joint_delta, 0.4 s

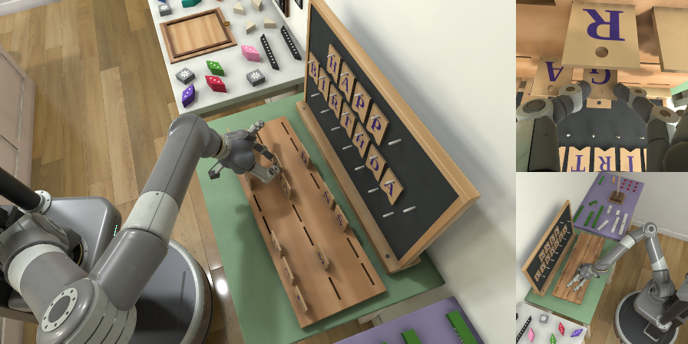R joints 39 62 94 124 -126 74 -34, 598 260 82, 61 23 -76, -36 93 0, 29, tips 0 -27 176, 30 117 163, 0 25 178, -30 119 162. Torso joints 549. Base. Camera 630 -249 851, -7 53 -85, 100 0 -8

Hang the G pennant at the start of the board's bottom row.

R509499521502506508492496t500502500i500500500m500498500r500498501 B500500500
